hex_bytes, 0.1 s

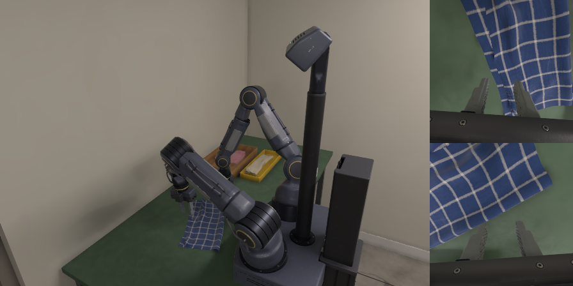R 16 833 1209, 0 100 0, 51 0 86, 42. L -156 833 1131, 12 99 -2, 87 -12 -48, 37. Base. Camera 922, -1 40 92, 100 4 0

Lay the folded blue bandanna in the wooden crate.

7D978F7FE80A81B7319E08567DA80E8027E0A5A9F6800800800
